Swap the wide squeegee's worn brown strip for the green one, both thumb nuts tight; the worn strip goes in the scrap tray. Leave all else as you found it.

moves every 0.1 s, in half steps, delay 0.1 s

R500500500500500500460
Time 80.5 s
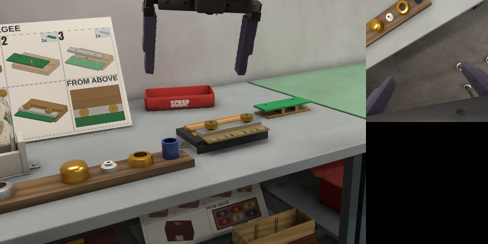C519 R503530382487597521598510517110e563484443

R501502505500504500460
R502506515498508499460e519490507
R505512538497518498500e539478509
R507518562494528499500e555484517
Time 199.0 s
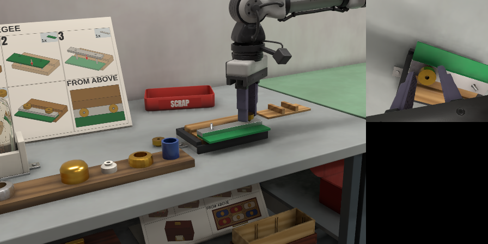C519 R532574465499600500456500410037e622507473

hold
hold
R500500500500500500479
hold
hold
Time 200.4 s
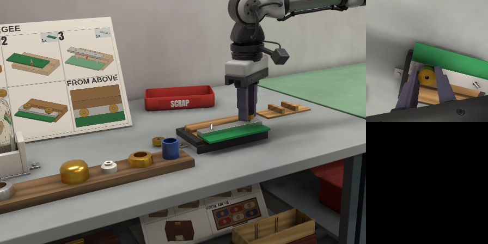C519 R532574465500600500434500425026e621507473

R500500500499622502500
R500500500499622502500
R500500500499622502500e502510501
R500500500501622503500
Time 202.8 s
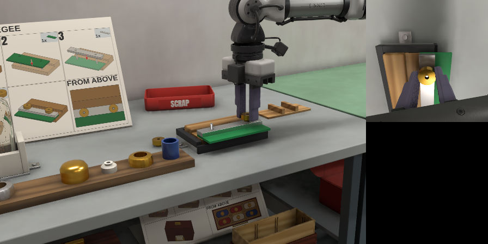C519 R532574464500600500558500418026e622516473

R502500501500500500500
hold
R500500500
hold
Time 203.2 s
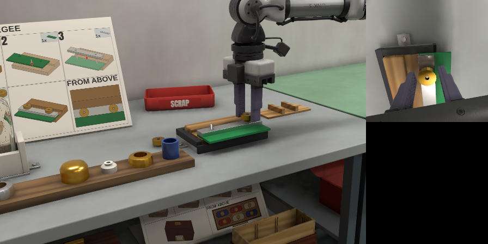C519 R532574465500600500557500418037e622516473

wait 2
R500500500500454500500
R500500500501406498500
R500500500501380498500
R500500500500378500500
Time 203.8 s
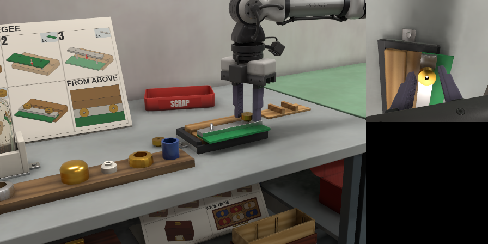C519 R532574465500600500579500439037e622514473

R500500500500378500500e500496500
R500500500500378500500
R498500499500380500500
R500500500500380500500
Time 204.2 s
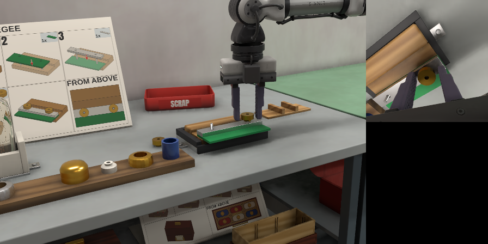C519 R532574464500600500598500518037e622513473

R500500500500378500500
R500500500500378500500
R500500500500378500500e500496500
R500500500500378500500
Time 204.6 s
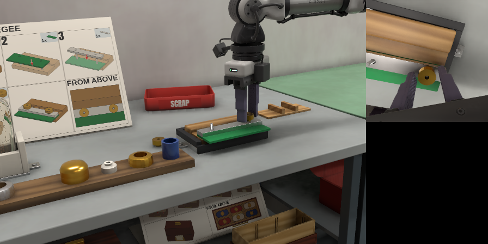C519 R532574464500600500553500585037e622510473

R500500500500378500500
R500500500501378498500
R500500500501378498500
R500500500500378500500e503500499
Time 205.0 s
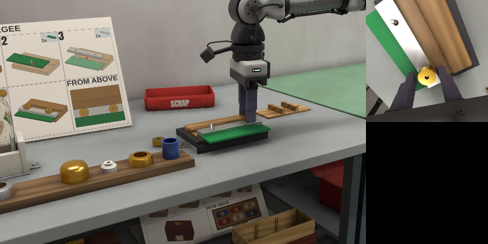C519 R532574464500600500462500593037e621508473

R500500500500380500500
R500500500500380500500
R500500500500378500500
R500500500500378500500
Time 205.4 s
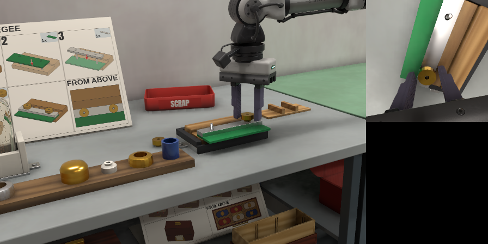C519 R532574464500600500406500535037e622508473

R502500501501378498500e502502501
R500500500501378498500
R500500500500378500500
R500500500500378500500
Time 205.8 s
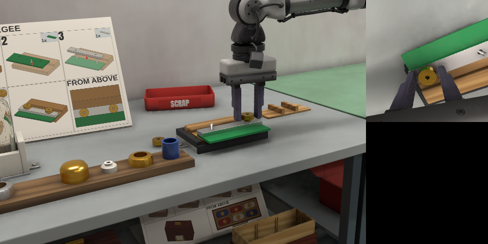C519 R532574464500600500407500463037e622508473

R500498500501378498500
R498500499501386498500
R500500500500426500500
R500500500500468500500
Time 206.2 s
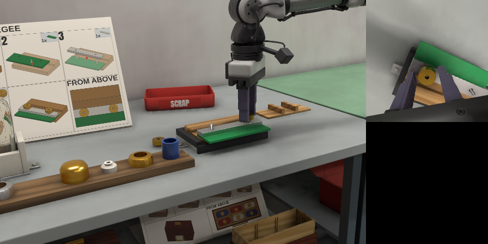C519 R532574464500600500472500404037e622506473

hold
R500500500500500500479
hold
hold
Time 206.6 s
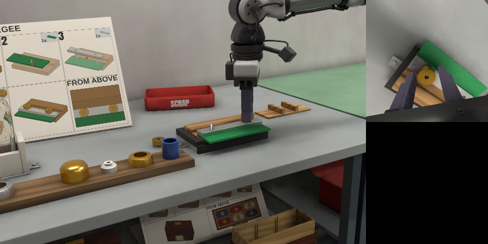C519 R532574464500600500478500402037e622506473

hold
hold
hold
R500500500500508500500
R500500500500546500500e500508500
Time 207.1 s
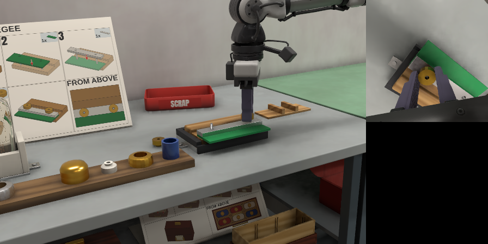C519 R532574464499600500478500402027e622506473

R500500500500590500500
R500500500500616500500
R500500500500622500500
R500500500499622502500
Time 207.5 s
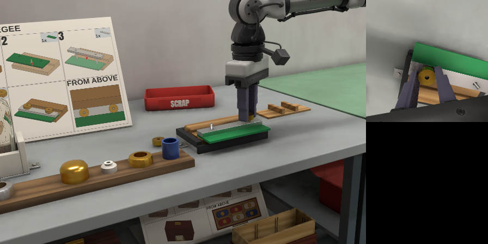C519 R532574464500600500426500433027e622507473

R500500500499622502500e500510500
R500500500499622502500
R500500500499622502500
R500500500499622502500
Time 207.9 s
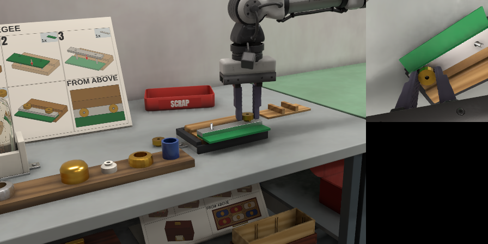C519 R532574464500600500400500499027e621508473

R500500500499622502500
R500500500501622503500e505510499
R500500500501622503500
R500500500502622501500
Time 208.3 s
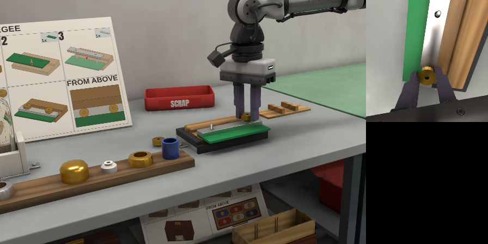C519 R532574464500600500441500581027e622509473

R502500501500622500500
R502500501500622500500e503512499
R502500501500622500500
R500500500502622501500
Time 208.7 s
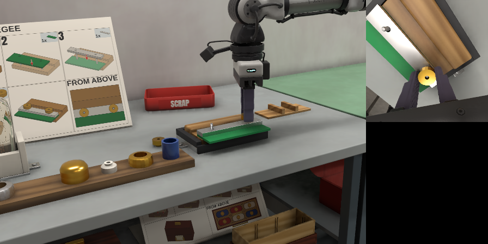C519 R532574464500600500510500599027e622510473

R500500500502622501500
R500500500500620500500
R500500500500620500500
R500500500500622500500
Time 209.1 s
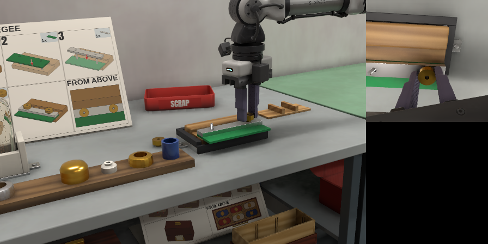C519 R532574464500600500586500551027e622512473

R500500500500622500500e503514499
R500500500500622500500
R500500500500622500500
R500500500500622500500
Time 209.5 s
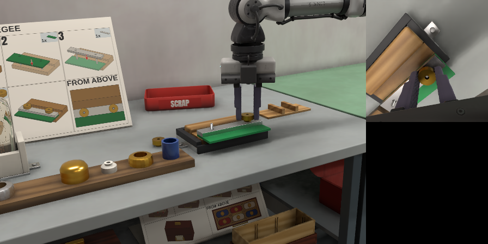C519 R532574464500600500595500470027e622514473

R500500500500614500510
R500500500500576500500
hold
R500500500500506500500
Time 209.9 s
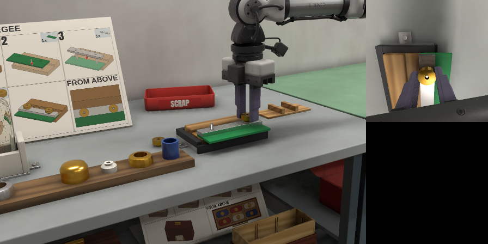C519 R532574464500600500558500419027e622515473

hold
hold
hold
hold
R500500500500454500500e500502500
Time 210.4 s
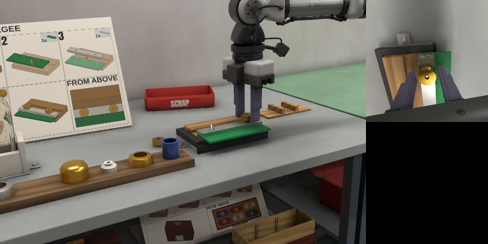C519 R532574464500600500557500418037e622515473

R500500500500406500500
R500500500500380500500
R500500500501378498500
R500500500501378498500
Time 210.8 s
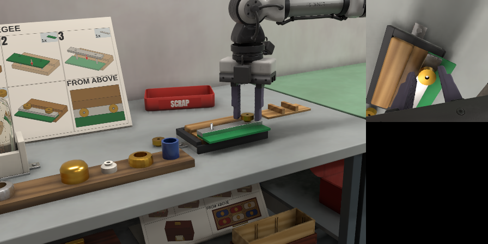C519 R532574464500600500597500476037e622513473

R500500500500378500500
R500500500500378500500e503500499
R500500500500378500500
R500500500500378500500
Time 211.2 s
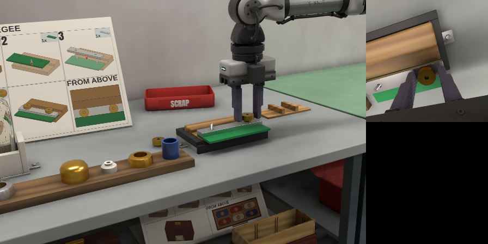C519 R532574464500600500588500547037e622512473

R500500500500380500500
R500500500500380500500
R500500500500378500500
R500500500500378500500e500496500
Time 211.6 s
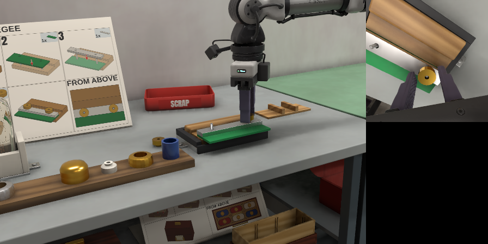C519 R532574464500600500514500599037e622510473

R500500500500378500500
R500500500501378498500
R500500500501378498500
R500500500500378500500
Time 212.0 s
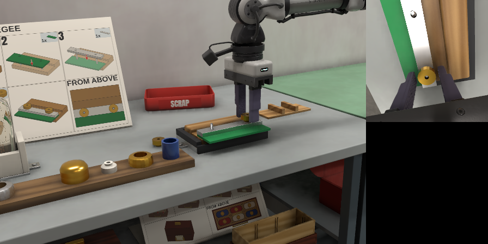C519 R532574464500600500444500583037e622509473

R500500500500378500500e504500500
R502500501500378500500
R500500500501378498500
R500500500501380498500
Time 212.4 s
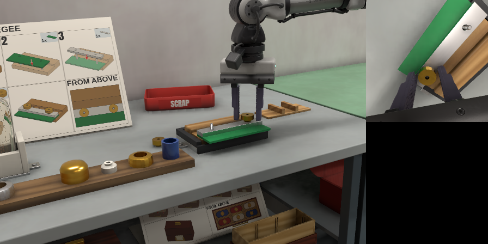C519 R532574464500600500401500514037e622508473

R498500499500380500500e500500500
R500500500498378499500
R500500500498378499500
R500498500501378498500
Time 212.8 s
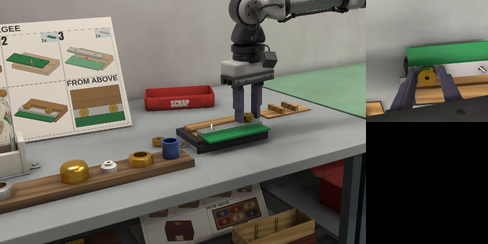C519 R532574464500600500431500428037e622507473

R500500500500386500500
R500500500500424500500
hold
hold
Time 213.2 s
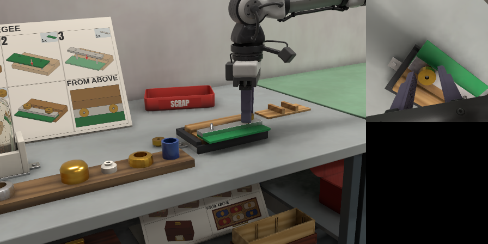C519 R532574464500600500478500402037e622506473

R500500500500500500479
hold
hold
hold
hold
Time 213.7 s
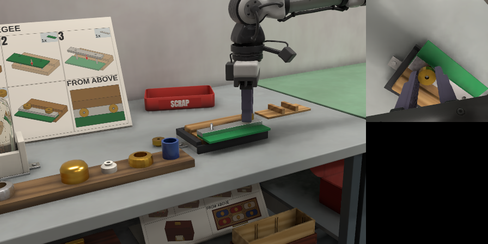C519 R532574464500600500478500402027e622506473

hold
R500500500500508500500
R500500500500546500500e500506500
R500500500500590500500
R500500500500616500500
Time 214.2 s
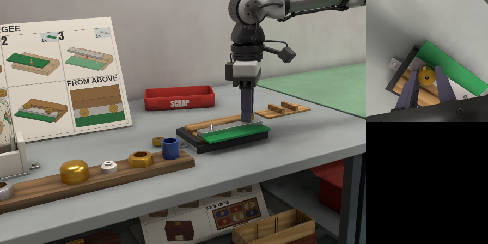C519 R532574464500600500467500405026e622506473

R500500500500622500500
R500500500500622500500e502508501
R500500500500622500500
R500500500500622500500
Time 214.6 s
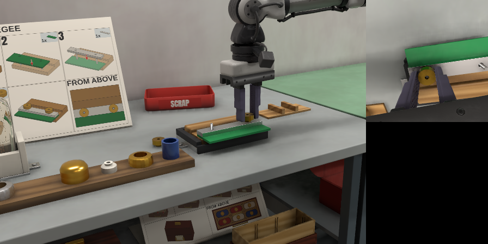C519 R532574464500600500409500459026e622507473

R500500500500622500500
R500500500500622500500
R500500500500622500500e500510500
R500500500502622501500
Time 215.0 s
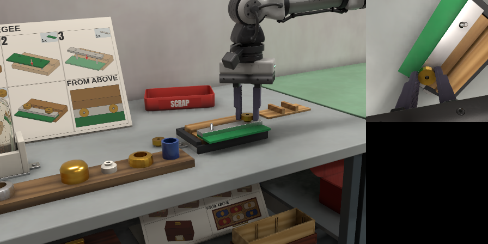C519 R532574464500600500413500550026e622508473

R500500500502622501500
R500500500500622500500
R500500500499622502500
R500500500502622501500e503512499
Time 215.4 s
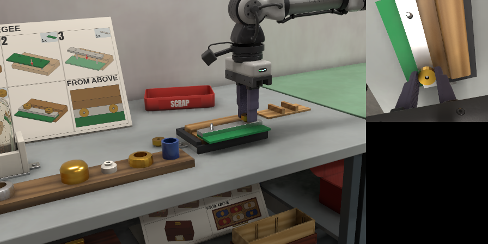C519 R532574464500600500469500595026e622509473

R500500500502622501500
R500500500500622500500
R502500501500620500500
R500500500500620500500
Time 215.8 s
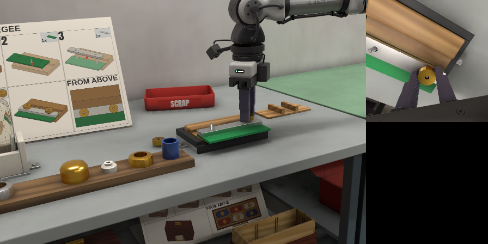C519 R532574464500600500550500587026e622511473

R500500500500622500500
R500500500500622500500
R500500500500622500500
R500500500500622500500e500512500
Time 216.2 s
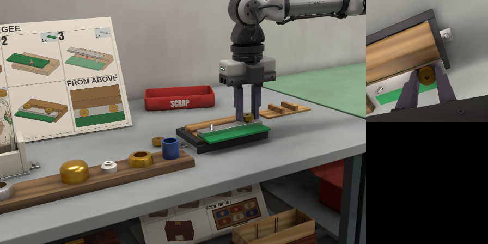C519 R532574464500600500599500511026e622513473

R500500500502622501500
R500500500502622501500
R500500500500614500510
R500500500500576500500
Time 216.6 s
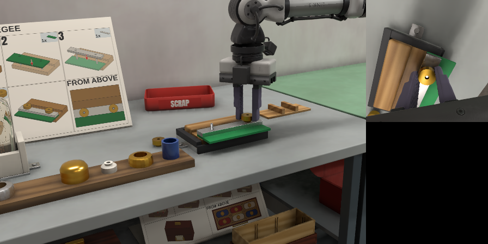C519 R532574464500600500575500434026e622514473

R500500500500532500500
hold
hold
hold
R500500500500454500500e503506499
